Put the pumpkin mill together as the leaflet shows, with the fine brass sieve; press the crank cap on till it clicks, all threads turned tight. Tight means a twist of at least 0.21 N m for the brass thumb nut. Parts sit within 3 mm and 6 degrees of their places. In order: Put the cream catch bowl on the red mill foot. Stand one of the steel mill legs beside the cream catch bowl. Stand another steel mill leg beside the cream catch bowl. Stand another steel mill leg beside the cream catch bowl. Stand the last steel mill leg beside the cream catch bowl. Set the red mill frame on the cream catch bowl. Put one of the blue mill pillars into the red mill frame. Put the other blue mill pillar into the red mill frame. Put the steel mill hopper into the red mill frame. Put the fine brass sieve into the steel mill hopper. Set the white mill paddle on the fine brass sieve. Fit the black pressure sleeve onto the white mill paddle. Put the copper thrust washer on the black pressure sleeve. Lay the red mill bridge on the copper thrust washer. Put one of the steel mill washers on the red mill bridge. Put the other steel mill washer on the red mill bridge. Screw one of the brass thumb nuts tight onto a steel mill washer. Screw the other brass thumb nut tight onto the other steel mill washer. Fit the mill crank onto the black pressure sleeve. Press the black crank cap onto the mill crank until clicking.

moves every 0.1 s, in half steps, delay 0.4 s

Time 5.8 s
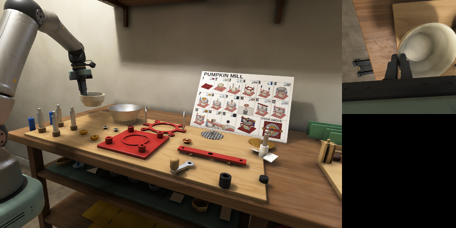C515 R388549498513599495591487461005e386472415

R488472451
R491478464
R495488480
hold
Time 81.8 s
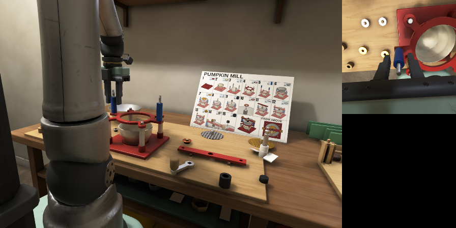C515 R449542424500600500592500462034e459459337

R504462509501506502496
R510474525504514509500
R519488545506520514500
R525502567508524515500
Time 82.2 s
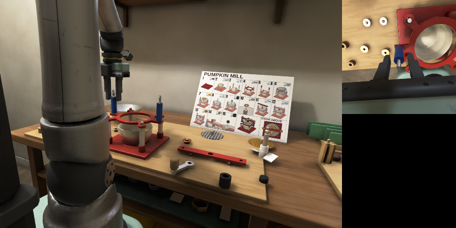C515 R449537424500600500592500462034e459459336

R530514581510524515500
R532532589510524515500
R527546590511524513500
R517558583513526514500
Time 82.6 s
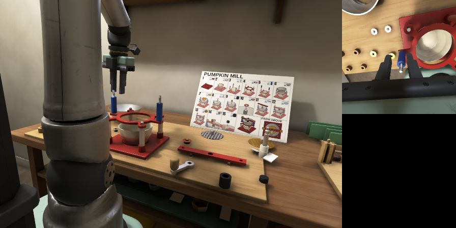C515 R452532432492600504587509451030e459459339

R510562571515526514500
R506556553515524512500
R503548542515524512500
R501538525512520509500
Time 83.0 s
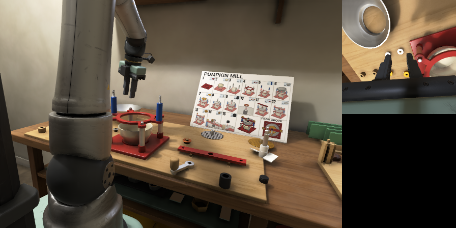C515 R458540451483598514574522437030e462461353

R501528513509512505500
R499514504504506501500
R500504500
hold
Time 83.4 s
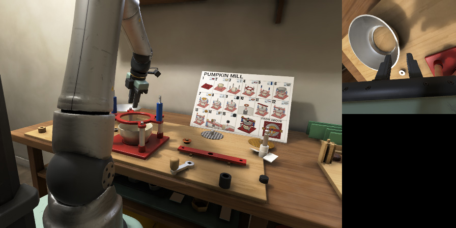C515 R459552462478594527559535427030e465464362

hold
R495512503
R492524508501500502500
R491532510
R494530509
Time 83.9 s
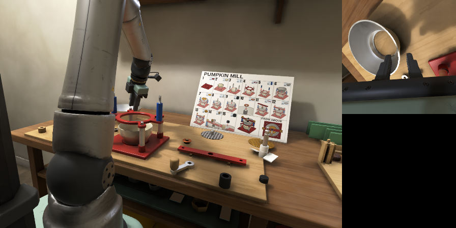C515 R460555463478593530555538426030e465464363

R492524506500498500500
R495516505
R498508501
hold
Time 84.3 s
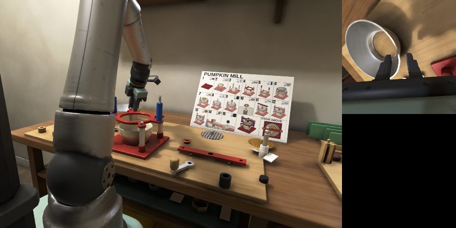C515 R458559465477592531555539426030e465465366

hold
R499500502500500500470
hold
R500500500
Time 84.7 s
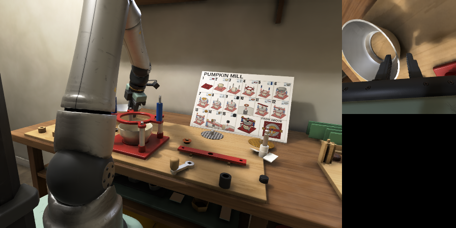C515 R457563466476592531556539426030e465466368

hold
hold
Re487500503
Re476500504
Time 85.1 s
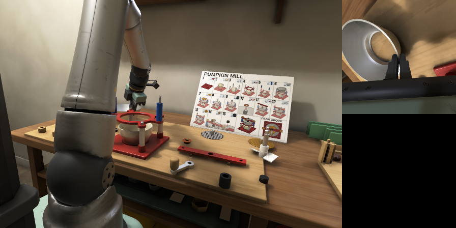C515 R457563466476592531556539426003e465466368

Re474500503
Re474502503
Re474502503
Re474502505
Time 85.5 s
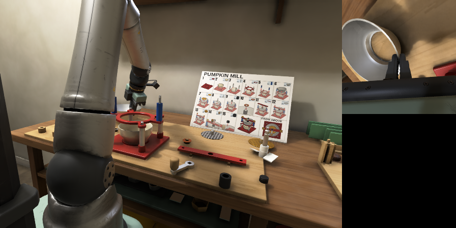C515 R457563466477592531556539427003e464466368

Re472502505
Re472504505
Re472504505
Re469506506
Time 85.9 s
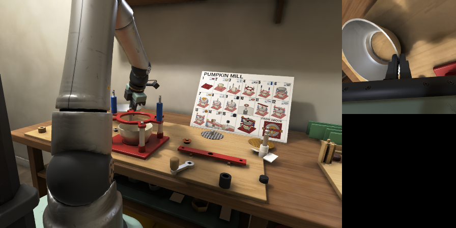C515 R457563466477592531556539427003e459466369

Re469506506
R505492497
R512478493
R525458486
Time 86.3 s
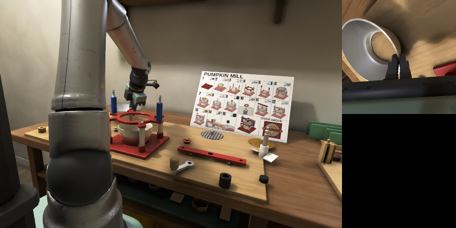C515 R457563466477592531556539427003e452467370

R533444476e514484464
R543432464
R546428454
R551426443
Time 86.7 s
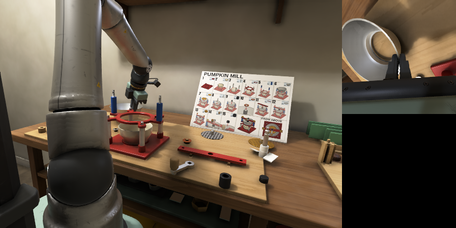C515 R459560464477593530556538426003e449467369

R547428434
R541432424
R533440418
R527448410
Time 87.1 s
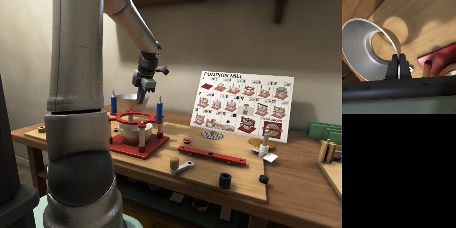C515 R469545456477592530556538426003e454463359

R522456404
R518468397
R512482395
R507496398
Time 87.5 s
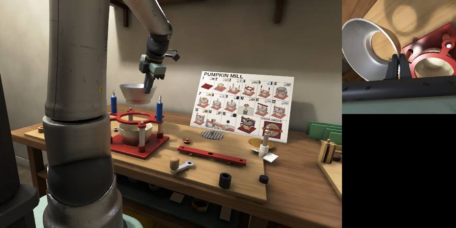C515 R477531439477592530556538426003e464459339

R502508407e525534399
R499522427e519530422
R497534449
R497536472
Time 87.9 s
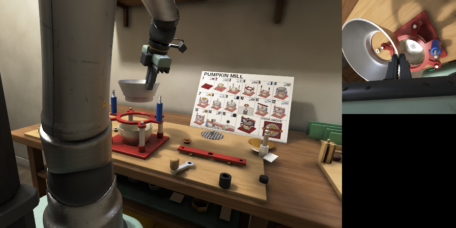C515 R481526416477592531556538426003e475462313

R497530487
R499516496
R501504498
hold
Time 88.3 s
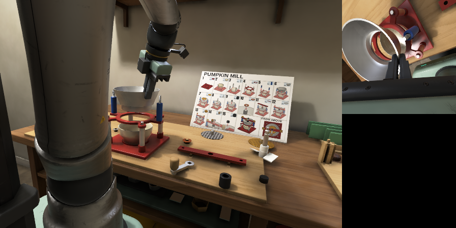C515 R481532402477592530556538426003e478468296

hold
hold
R498500501504500501500
R498504501
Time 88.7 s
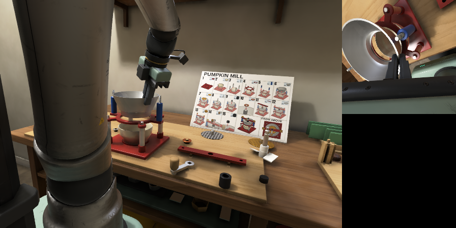C515 R481535401477593530556538426003e478468295

R498506501
R498506501501500502500
R498506499
R500506500
R500508500
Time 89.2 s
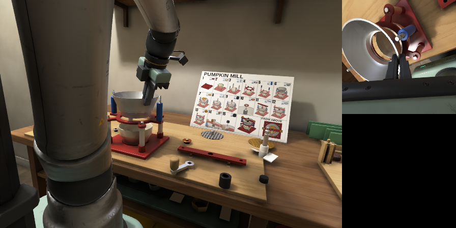C515 R481536401477592531556539427003e478469295

R500508500502500501500
R500508500
R500508500
R500508500
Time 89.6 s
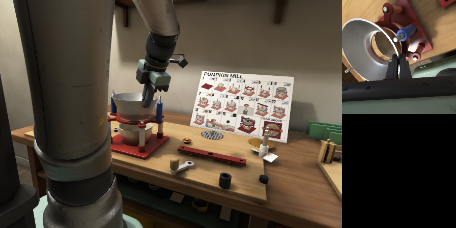C515 R481537401476592531555540427003e479469295

R500508500
R500508500
R500508500
R500508500
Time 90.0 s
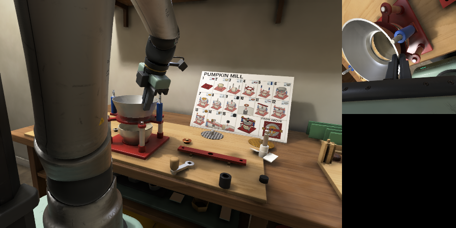C515 R481540401476592532555540427003e479468295

R500508500
hold
hold
R500502500500500500530
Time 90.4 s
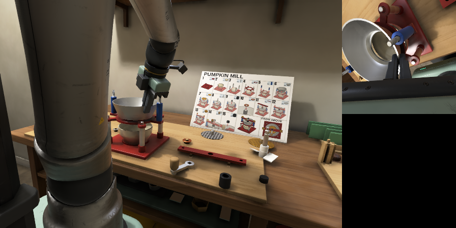C515 R481542401476592532556540427003e479468296

hold
hold
hold
R500496500
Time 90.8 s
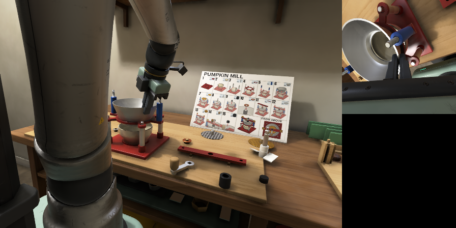C515 R481542401476592532555540427003e479468296

R500482500
R500466500e505504491
R502452501498500499500e504504493
R508444500496498499500
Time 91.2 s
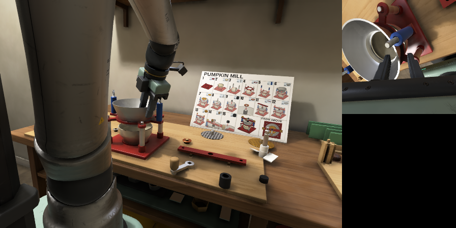C515 R481543401476592532556540427033e479468296

R524444504495496496500
R541450509495494495500
R562464515495494496500
R580480518493496496500
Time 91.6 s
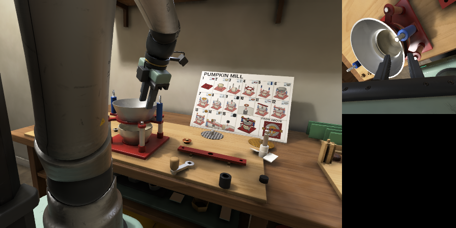C515 R481534401476592531556539427033e479469295

R592496521493496494500e501478566
R598510522493494494500e498478576
R599524523493494494500
R589528522493496494500
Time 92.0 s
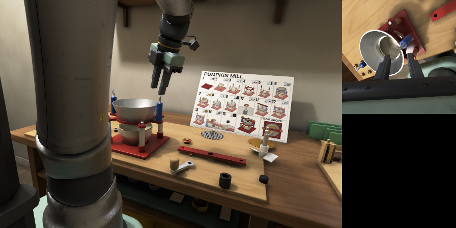C515 R492525404478594526560535428033e478467300

R564522515497498495500
R541518509499498496500
R532512505499498498500
R529510508497498497500e424506628
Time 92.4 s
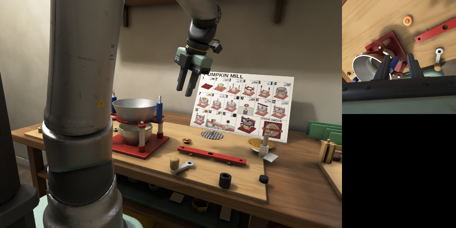C515 R513528409480596520564528428033e477462318

R530512510e439516624
R539516509499500498500e472524604
R561526512497496495500e502532606
R580536520495494495500e530540612
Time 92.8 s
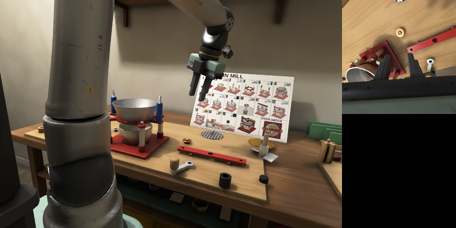C515 R523531411482597518566526429033e467459339

R592542521493496494500e551546601
R592542519493496494500e562550585
R592542521496496493500e567552572
R594542521496496493500
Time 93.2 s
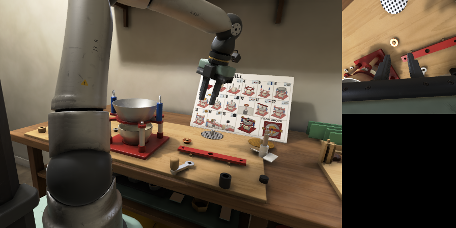C515 R534535414485598516568522430033e460464365

R594540521494494492500
R595540524494494492500
R593538523496496493500
R592536521496496493500
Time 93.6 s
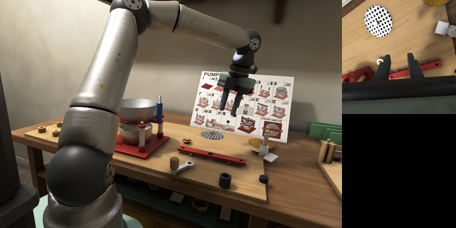C515 R554545418488599511571516432033e473476385

R584536519496496493500e568562523
R574536518496496491500
R556536515496494491500
R539534511496494493500
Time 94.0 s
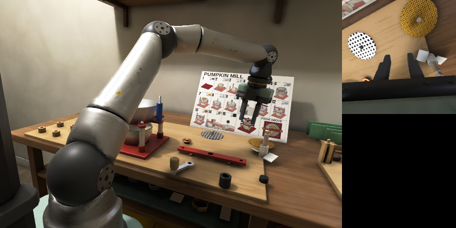C515 R575554423492599506575510434033e490489395

R521530508496496493500
R507524504
R501512502
hold
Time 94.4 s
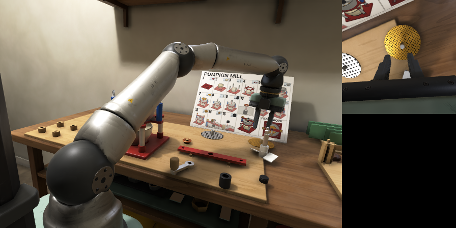C515 R590562426497600502578504437033e504501398

hold
hold
R500512500
R501524498
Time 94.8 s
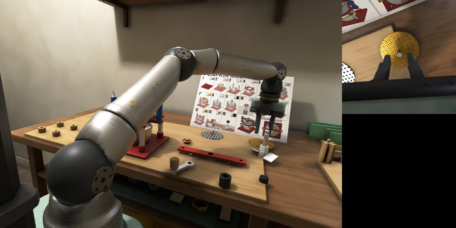C515 R592567427499600501579501438033e505504400

R501528498498500499500
R500526500
R500522500
R500514500
R500506500
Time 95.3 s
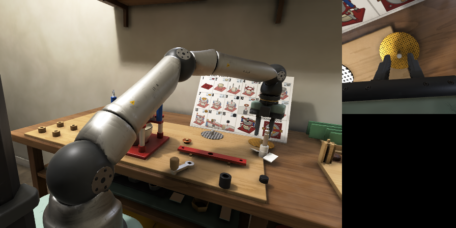C515 R592569427499600501579501438033e505505400

R500504500
R501502498501500498467
R500500500
hold
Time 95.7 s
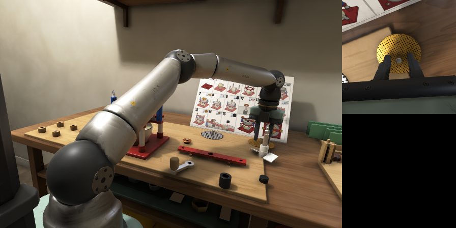C515 R592574427500600500579500438033e505506401

hold
R498496499
R496484499
R488470499
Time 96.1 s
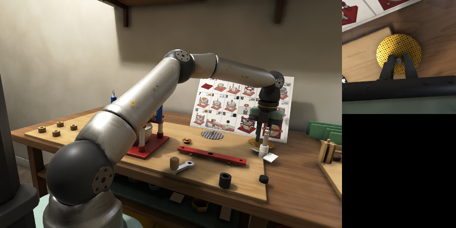C515 R592574427500600500579500438011e505506401

R469460500e468476502
R448454500e449464503
R427450501e432452500
R413450501
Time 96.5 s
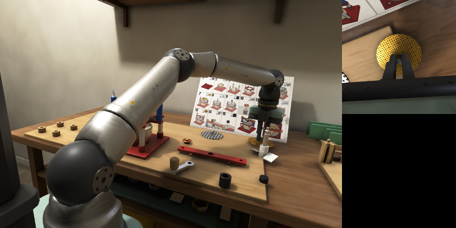C515 R591572426500600500579500438011e504505401

R405454507
R405456507
R403456507
R400458508e418458475
